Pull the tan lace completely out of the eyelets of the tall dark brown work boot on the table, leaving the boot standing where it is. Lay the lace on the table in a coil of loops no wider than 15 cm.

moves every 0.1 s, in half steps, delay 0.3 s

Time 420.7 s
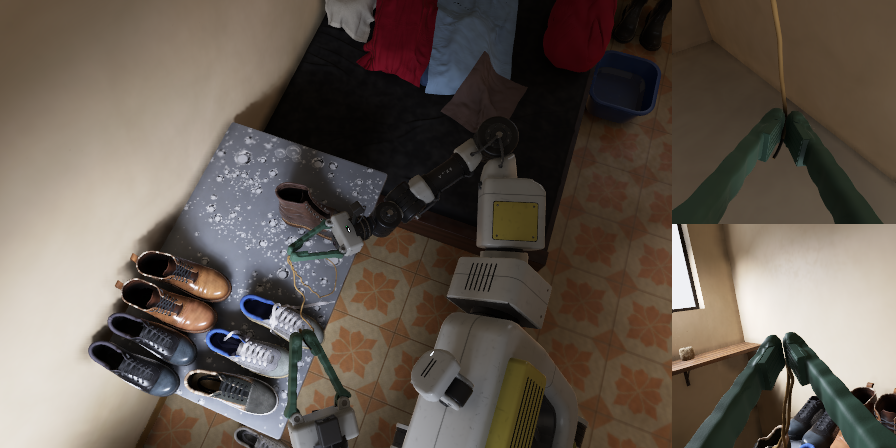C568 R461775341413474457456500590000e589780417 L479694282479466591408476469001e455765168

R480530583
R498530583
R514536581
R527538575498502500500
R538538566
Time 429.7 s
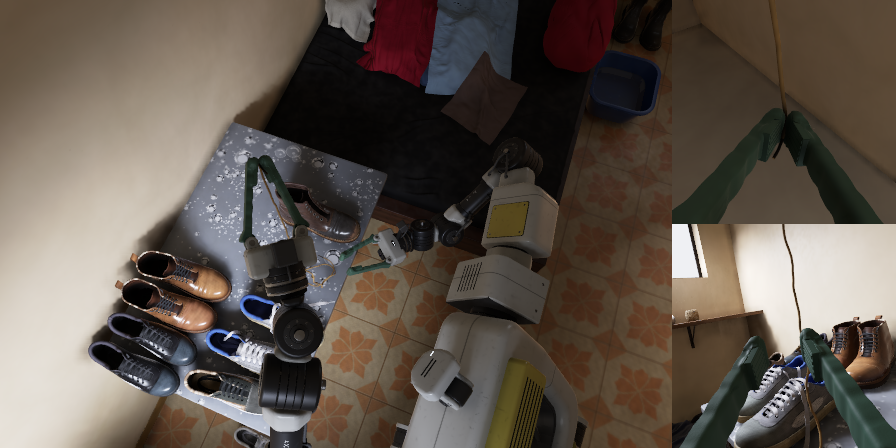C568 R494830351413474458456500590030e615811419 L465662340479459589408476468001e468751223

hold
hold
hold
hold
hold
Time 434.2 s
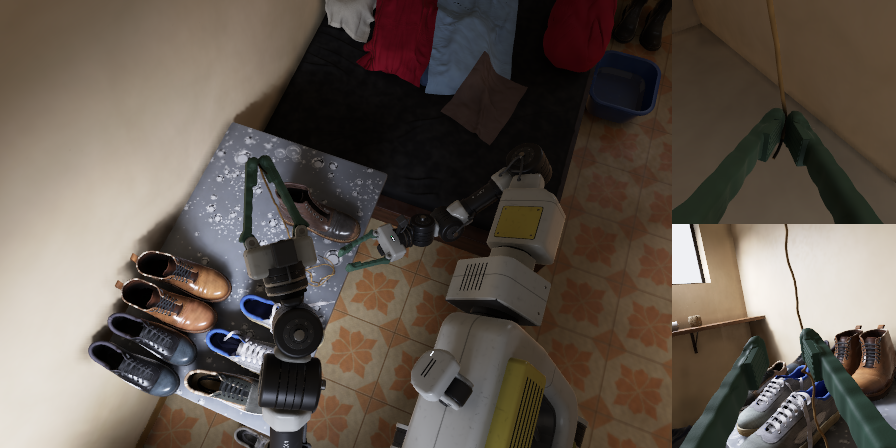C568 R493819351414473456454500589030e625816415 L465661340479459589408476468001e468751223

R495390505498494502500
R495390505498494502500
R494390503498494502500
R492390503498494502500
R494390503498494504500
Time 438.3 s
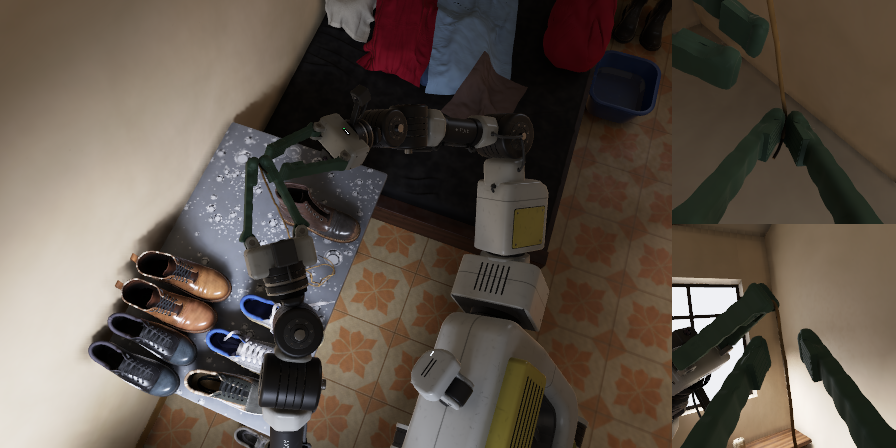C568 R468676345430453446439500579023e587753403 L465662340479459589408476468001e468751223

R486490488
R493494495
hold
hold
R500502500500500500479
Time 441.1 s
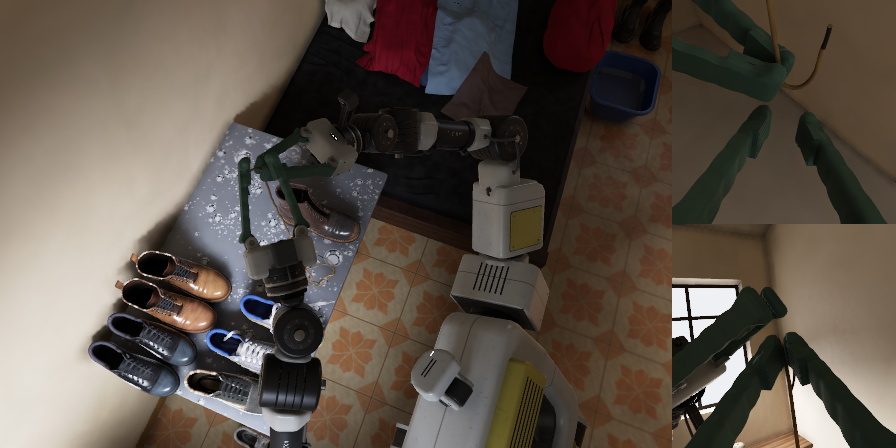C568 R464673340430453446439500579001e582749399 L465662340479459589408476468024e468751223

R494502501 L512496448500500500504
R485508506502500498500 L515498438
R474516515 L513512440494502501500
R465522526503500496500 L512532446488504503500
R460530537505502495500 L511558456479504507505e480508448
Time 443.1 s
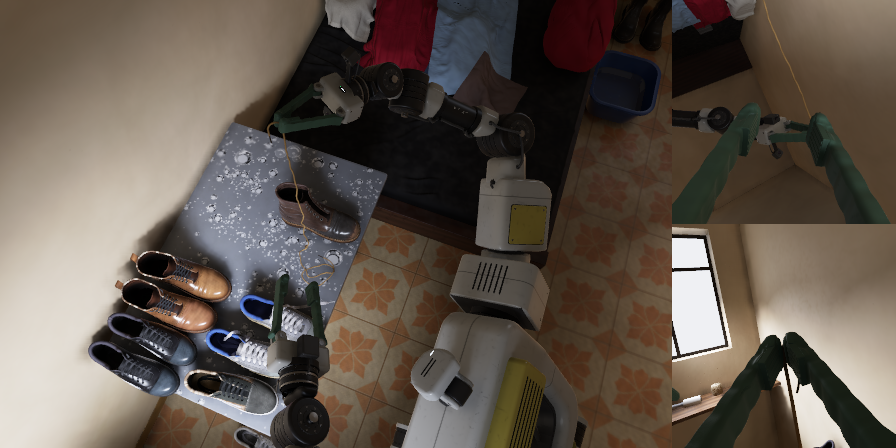C568 R467702380422474443441500581001e594764410 L474730310493530595417446511044e456758190

R557540457507500491500 L507604477465508510505e511484491
R550540446507500491500 L507604475465506510500e508486503
R537542439507500491500 L505606477465506510500e509486509
R524542435507500491500 L505606477465506510500e515480506
R511540428507500491500 L505604477465506510504e519474510
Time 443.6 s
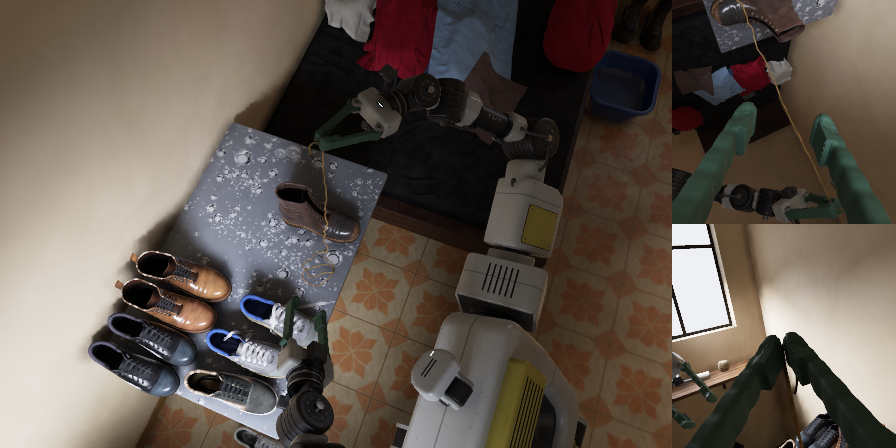C568 R485713375420482443442500581001e612774413 L476759303494558581424445534054e458754184

R499538426505500491500 L505602475465506510500e513482523
R485540427505502491500 L505594477469504510500e506490532
R470542433505502491500 L504578481475504507500e506492530
R456542439507500493500e471464491 L503550488482502504500e510488517
R447542448505500493500 L501522494
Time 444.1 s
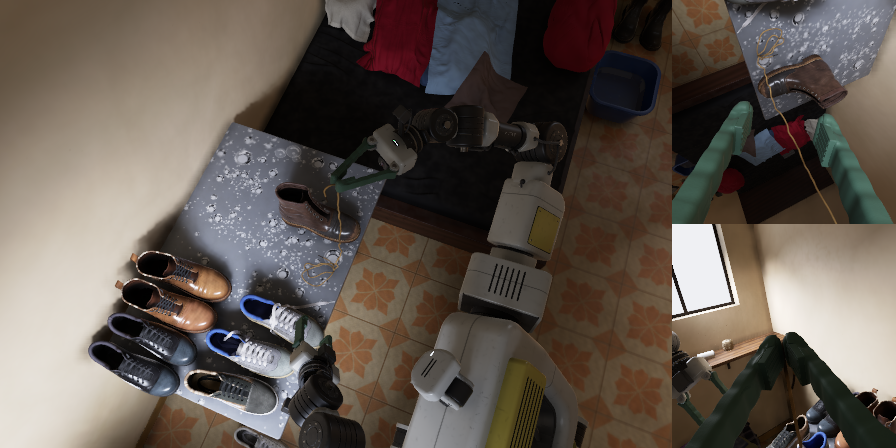C568 R491724357418491443443500582001e617776412 L477787297491580560431452554058e461750187

R439540459505500491500 L500504500498500502503
R434538472505500491500 L500500500500500500503
R430540486505502493500 L500500500
R428542501505502493500 L498500500500500500500
R427542515505502493500
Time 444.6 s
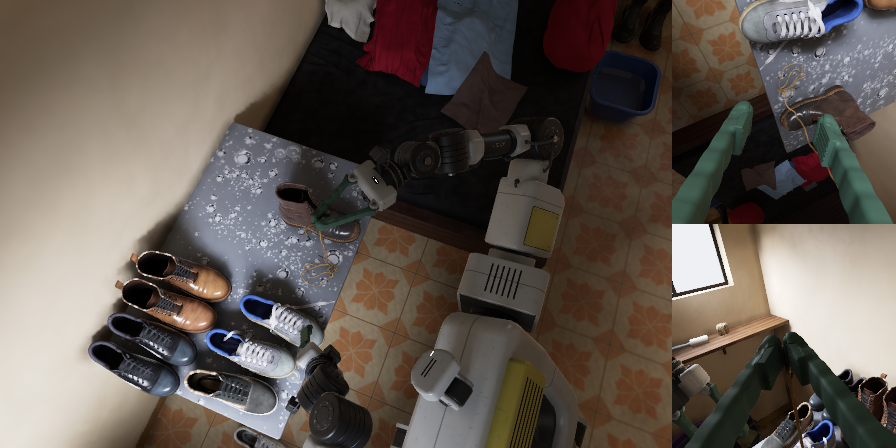C568 R478735341417500444444500583001e610766410 L478799294489587549434457562059e462749191

R433540526505500493500
R440540538505500491500
R448542551505502491500
R459542559505502493500
R472540566505502493500
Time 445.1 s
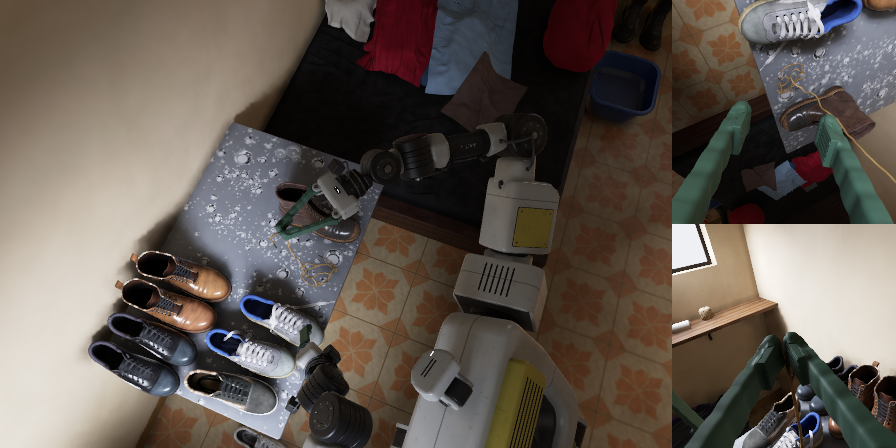C568 R459746342417509444444500583001e596758407 L478799294489587549434457562061e462749191

R484540568505502493500
R497540571505502491500
R510540569505502491500
R524540566505504491500
R538540560505504493500
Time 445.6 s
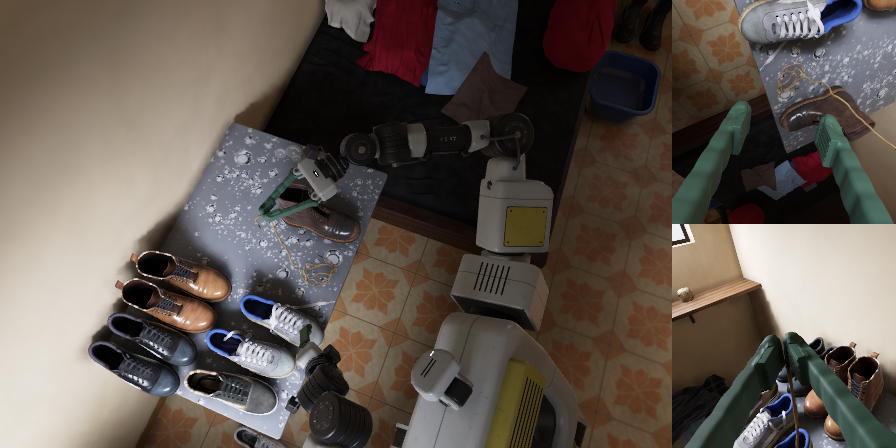C568 R449757358418517446445500583001e590759408 L478799294489587549434457562061e462749191

R548540551505502493500
R557542539505502491500
R562542529505502489500
R566540516505504491500
R569540502505502491500
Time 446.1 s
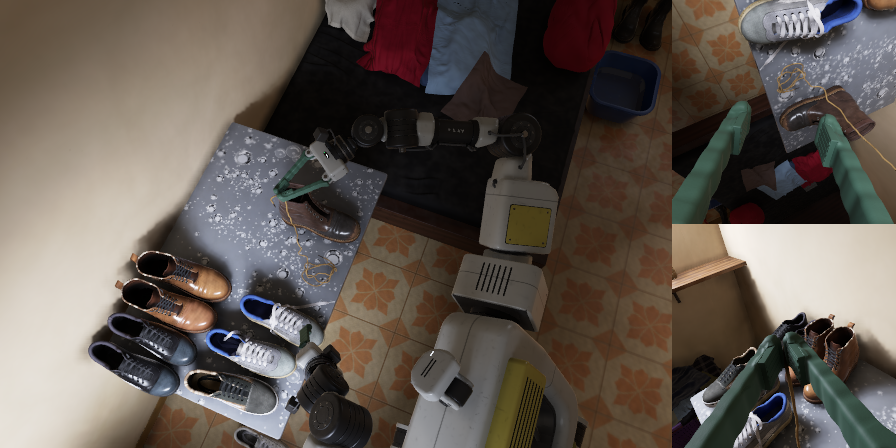C568 R457768375418525449447500585001e598765411 L478799294489587549434457562061e462749191

R569540488505502491500
R564540476505502489500
R558542463507502489500
R551542452507502489500
R540538447505502491500
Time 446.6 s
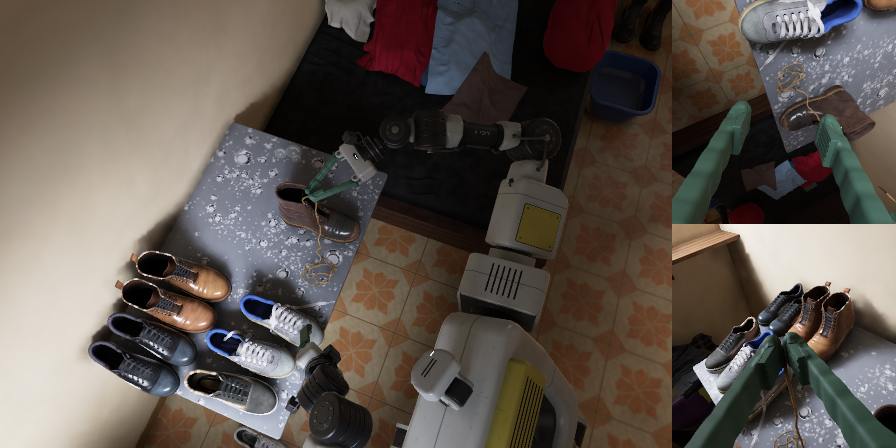C568 R475780378419533452449500586001e614776413 L478799294489587549434457562061e462749191

R526532450503502494500
R515524460503500494500
R506518469 L500500500
R504510479502500498500
R501504492
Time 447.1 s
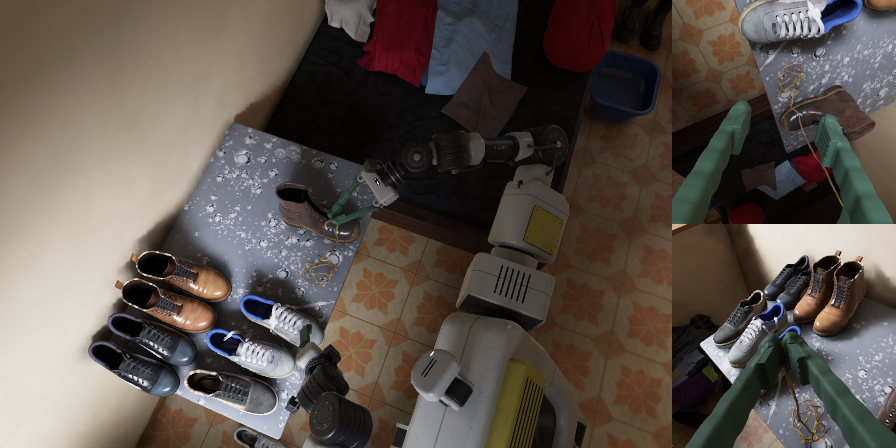C568 R487790366420541456452500588001e620784414 L478799294489587549434457562061e462749191

hold
R500500500
hold
hold
hold
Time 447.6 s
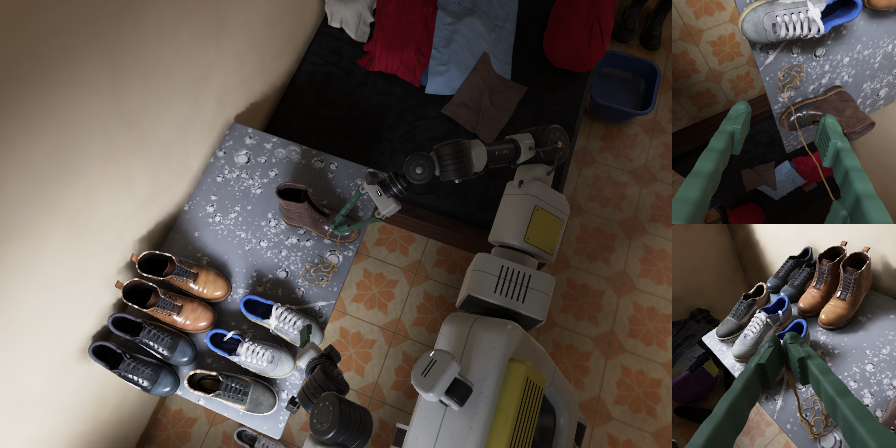C568 R488792361421543457452500588001e620783413 L478799294489587549434457562061e462749191

hold
hold
hold
hold
hold
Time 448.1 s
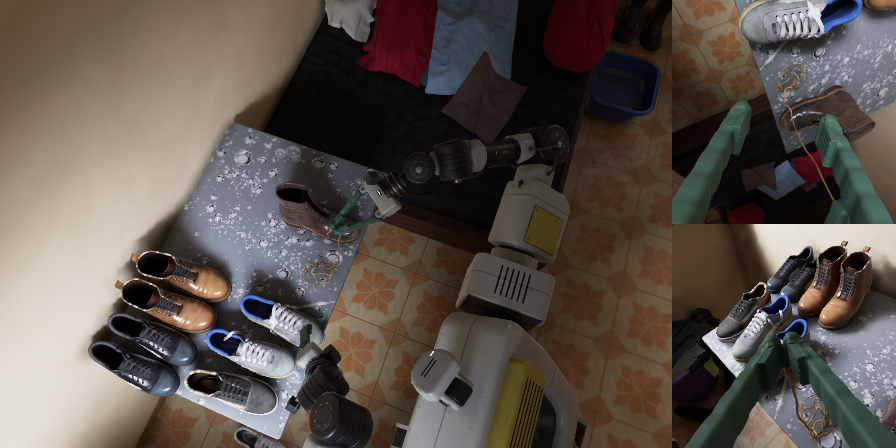C568 R488792361421543457452500588001e620783413 L478799294489587549434457562061e462749191

hold
hold
hold
hold
hold
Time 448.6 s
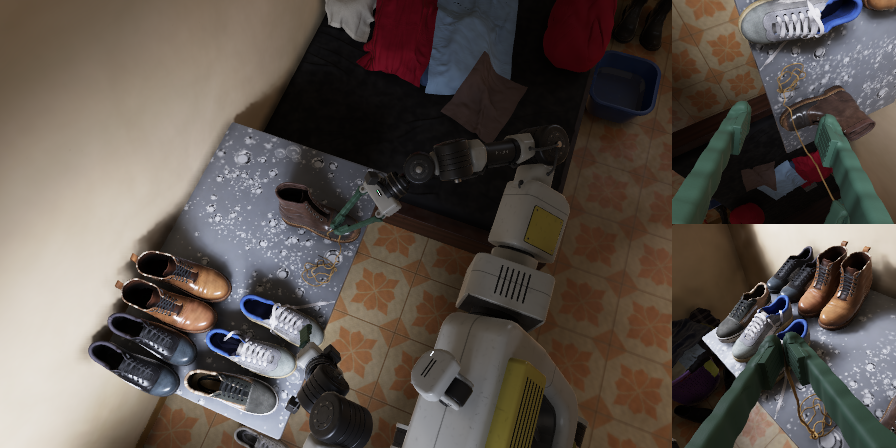C568 R488792361421543457452500588001e620783413 L478799294489587549434457562061e462749191

hold
hold
hold
hold
hold
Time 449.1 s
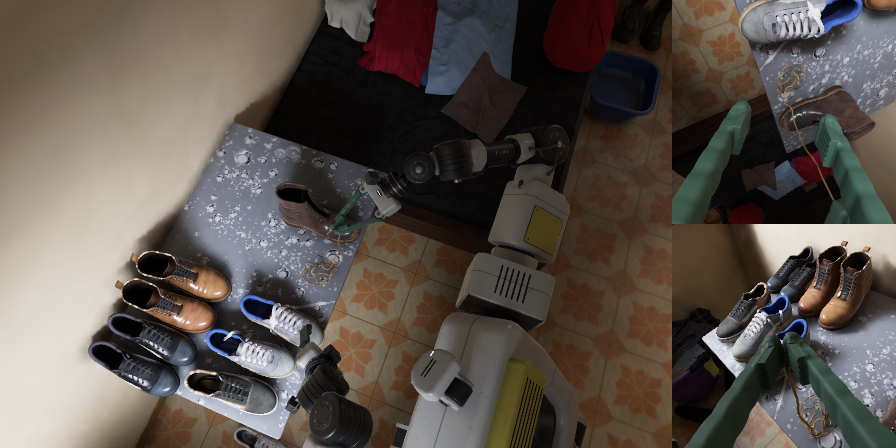C568 R488792361421543457452500588001e620783413 L478799294489587549434457562061e462749191

hold
hold
hold
hold
hold
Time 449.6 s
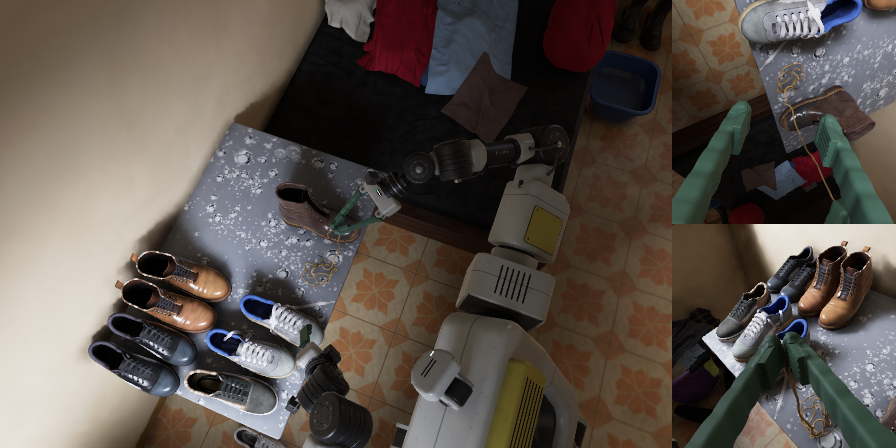C568 R488792361421543457452500588001e620783413 L478799294489587549434457562061e462749191

hold
hold
hold
hold
hold
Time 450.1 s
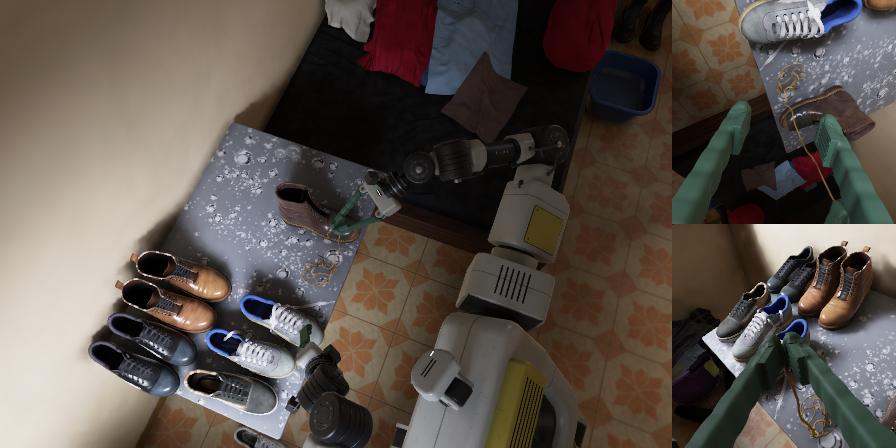C568 R488792361421543457452500588001e620783413 L478799294489587549434457562061e462749191

hold
hold
hold
hold
hold
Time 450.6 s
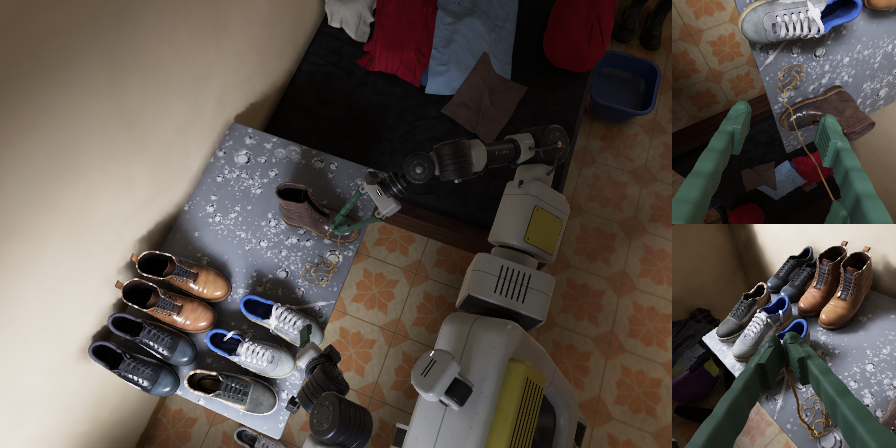C568 R488792361421543457452500588001e620783413 L478799294489587549434457562061e462749191

hold
hold
R501506490500500498500
R500512480
R498518470502502496500
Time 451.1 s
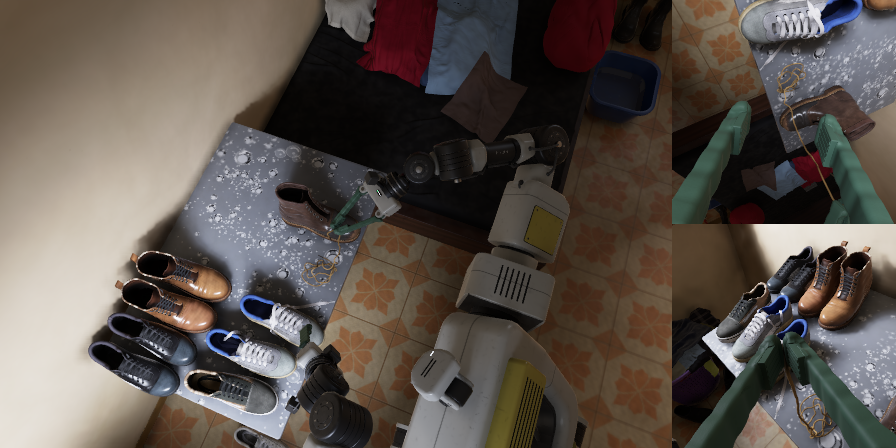C568 R488792361421543457452500588001e620783413 L478799294489587549434457562061e462749191

R495524462503502494500
R488530453503502494500
R479536446503502494500
R467538448503502494500
R460538452505502493500
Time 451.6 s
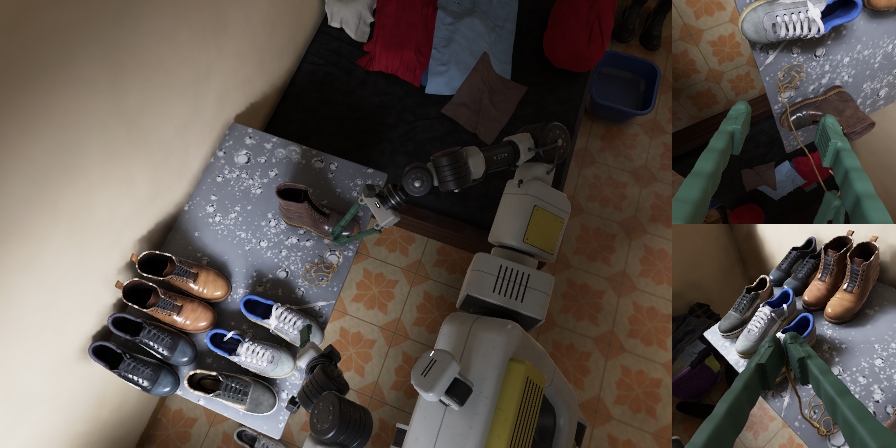C568 R487797354422547458453500588001e619778412 L478799294489587549434457562061e462749191

R451538462505500491500
R446538470503500492500
R440538483503502494500
R439536493503502494500
R438536506503502494500
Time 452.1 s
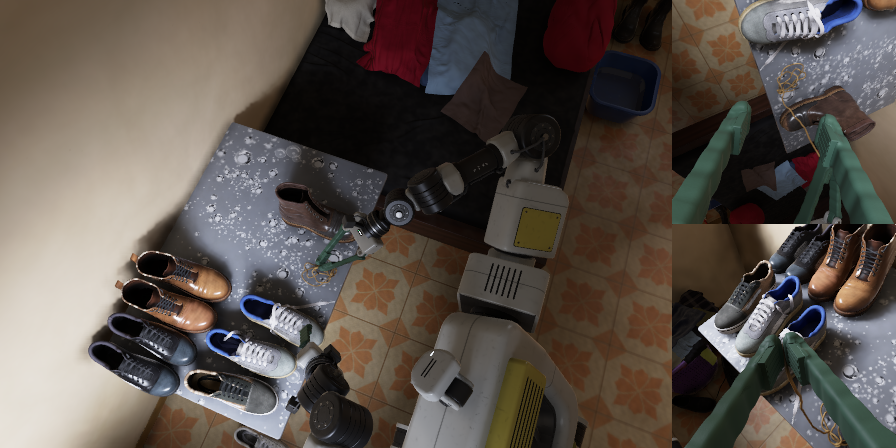C568 R477807341425554461454500589001e605759407 L478799294489587549434457562061e462749191

R437538516503502494500
R441538527503502494500
R446538535503504494500
R456538540503504494500
R463538545503502494500
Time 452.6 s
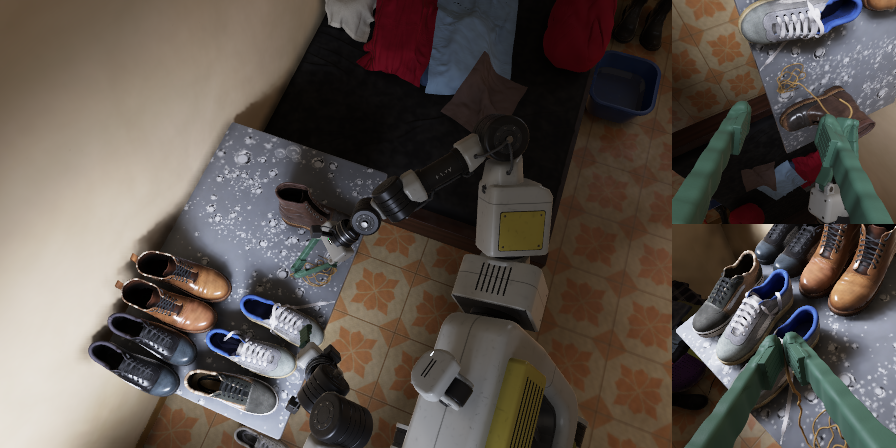C568 R460818342429561464455500589001e584750401 L478799294488587549434457562061e462749191

R472536550503502494500
R480538551505504491500
R490538552505504491500
R496536551503502494500
R506536552503502494500
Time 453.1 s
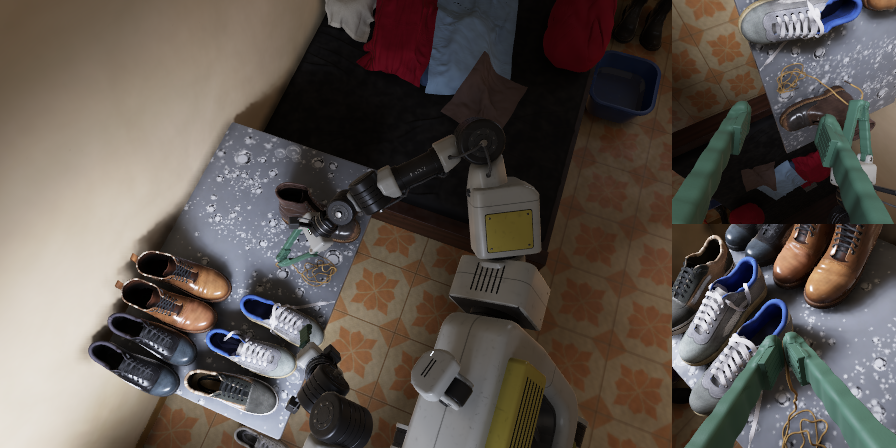C568 R450828354432566468457500591001e573752400 L478799294489587549434457562061e462749191

R514538551505502491500
R519538544505502491500
R525538539503502492500
R530538533503504492500
R536538528503502492500
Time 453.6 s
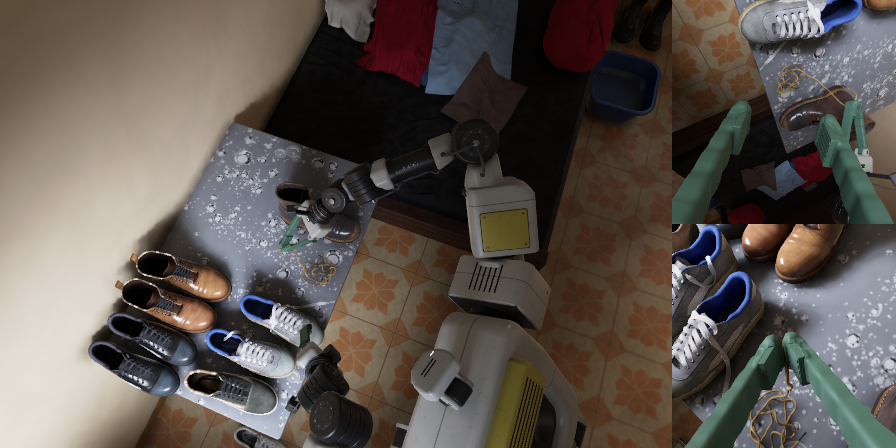C568 R451838367437572472459500591001e571755402 L478799294489587549434457562061e462749191

R539538519505502493500
R542538513505502493500
R541536505503502494500
R540538499
R539538491502502496500
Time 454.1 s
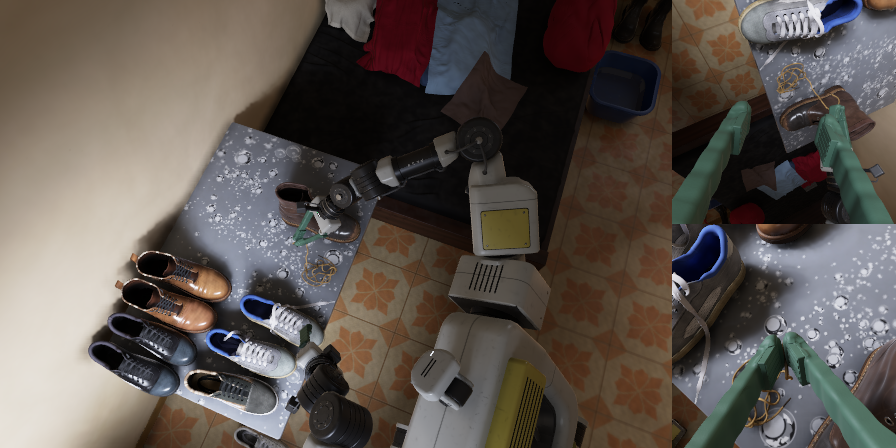C568 R460849375442577476461500592001e574758405 L478799294489587549434457562061e462749191

R538538485
R534536480502502498500
R531538476500502498500
R533538474500502496500
R533538474
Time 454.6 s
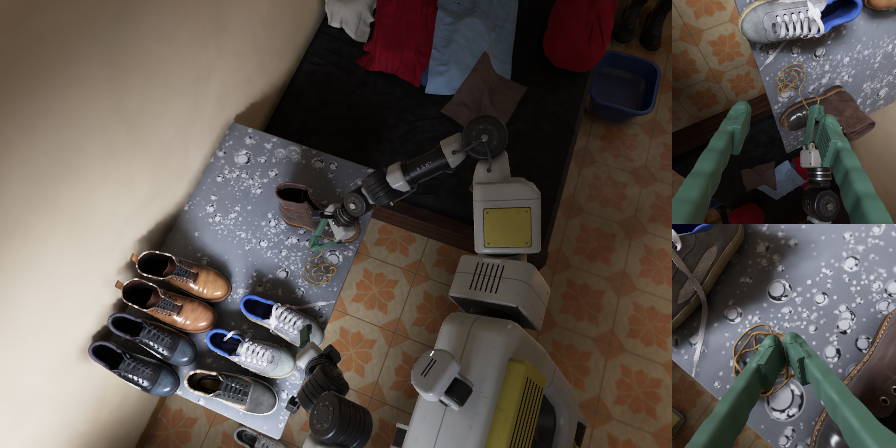C568 R470859373444580478462500593001e579761407 L478799294489587549434457562061e462749191

R529538474502502498500
R523538475502502498500
R517534476
R511530478500500496500
R508526483
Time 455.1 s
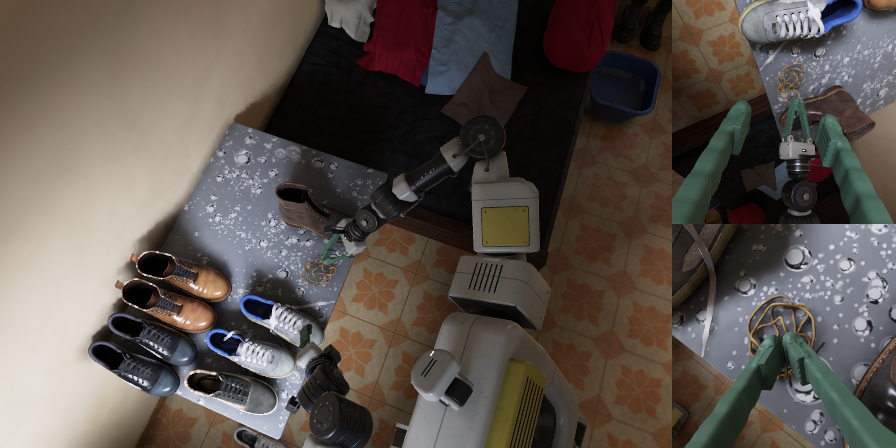C568 R479869366445581479464500593001e579764409 L478799294489587549434457562061e462749191

R506524485500502498500
R505520487
R501516492
R501512494
R502508496502500500500
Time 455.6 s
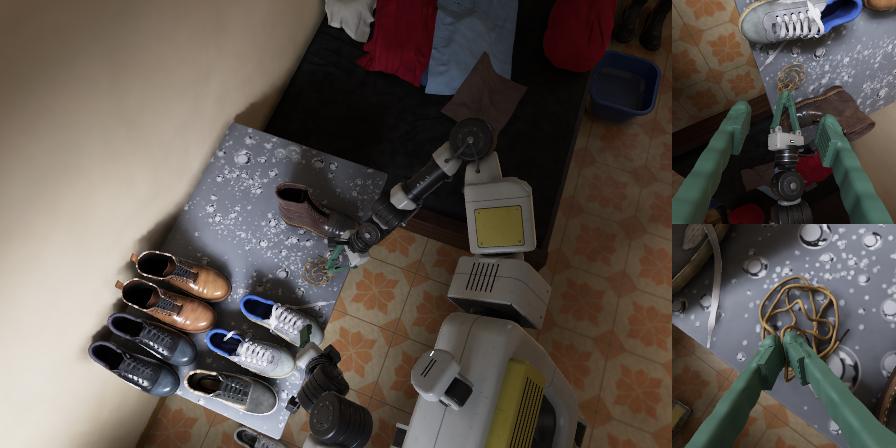C568 R481877361447582480466500594001e574766409 L478799294489587549434457562061e462749191

hold
hold
hold
R500500500500500500519
hold
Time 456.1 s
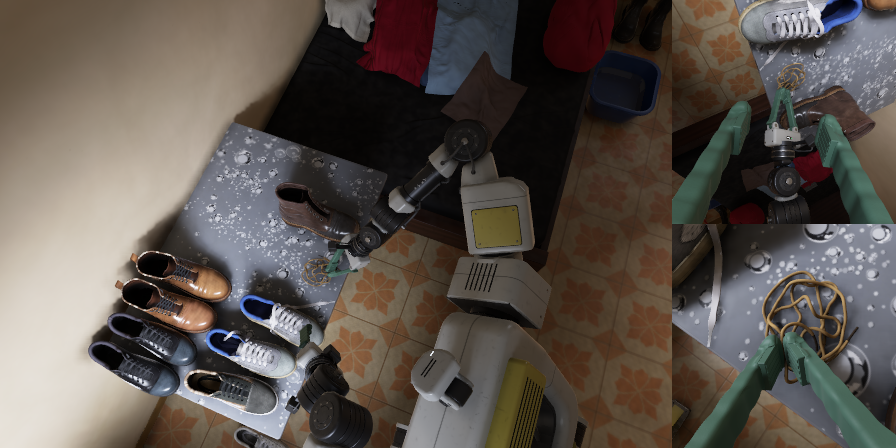C568 R482879360447582481466500594001e571766409 L478799294489587549434457562061e462749191

hold
hold
hold
hold
hold
hold
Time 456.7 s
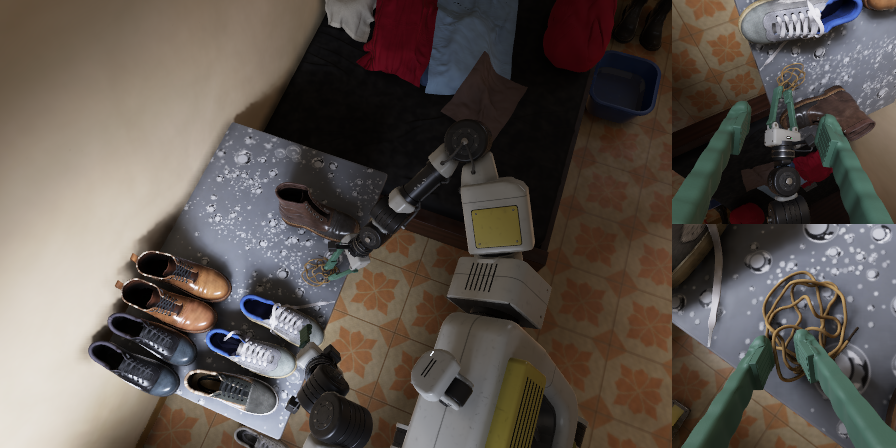C568 R482879360447582481466500594020e571766409 L478799294489587549434457562061e462749191

R500498502
R506488503500500500503
R513478505500500500504
R517470504
R519466506500500500504
R526456511
R532446512500500498505
R538436514
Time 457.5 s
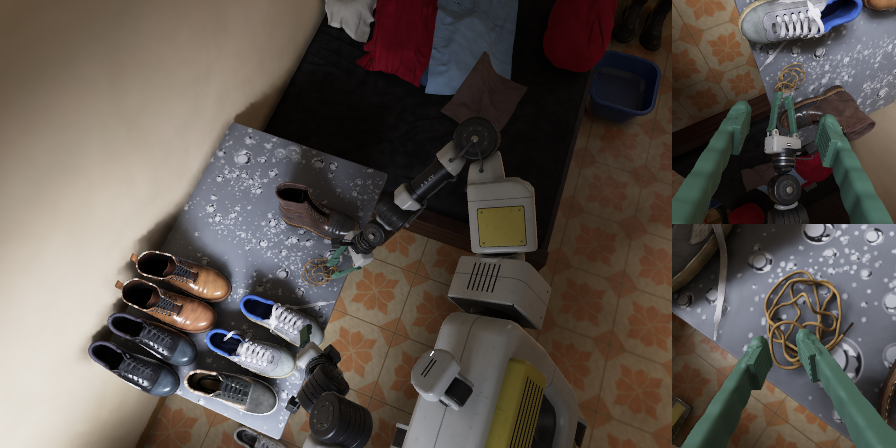C568 R484874361447582481466500594026e576765409 L478799294489587549434457562061e462749191

R542430515500500500504
R544428517
R544430515500500498503
R536440514500500498500
R528454511
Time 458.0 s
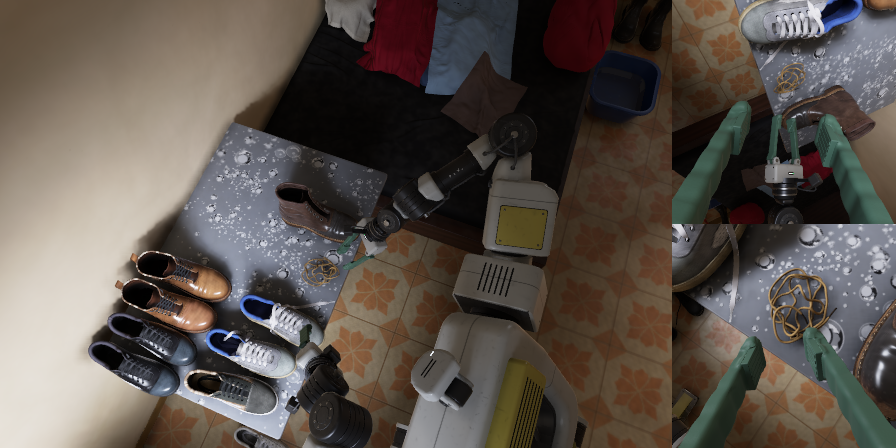C568 R494857364446582481466500594037e595761409 L478799294489587549434457562061e462749191

R515476506
hold
hold
hold
hold
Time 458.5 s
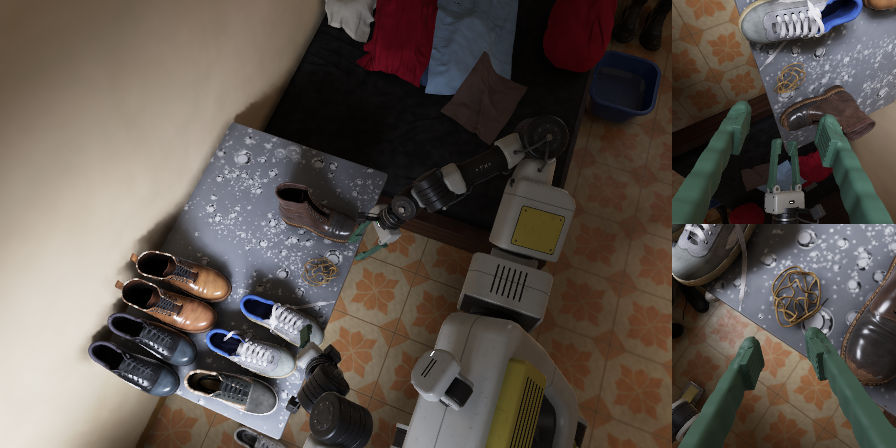C568 R501845367447582480466500594040e612763407 L478799294489587549434457562061e462749191

hold
hold
R500500500
hold
hold
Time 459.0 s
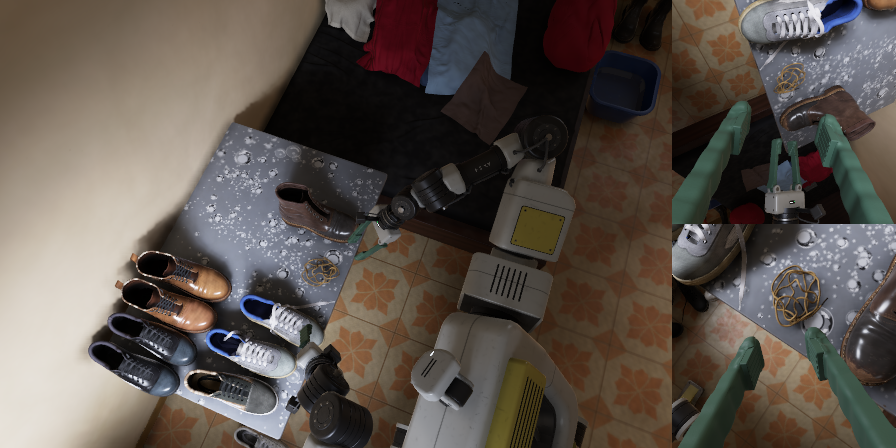C568 R501846367447583480466500594040e611762407 L478799294489587549434457562061e462749191

hold
hold
hold
hold
hold
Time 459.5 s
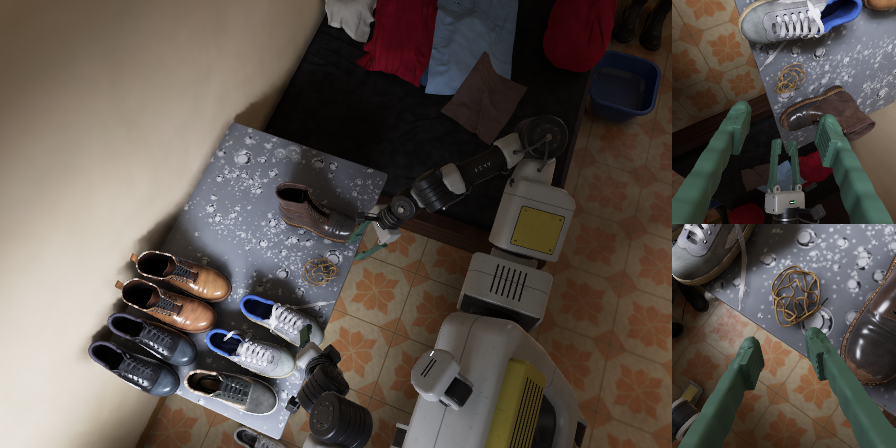C568 R501846367447583480466500594040e611762407 L478799294489587549434457562061e462749191

done
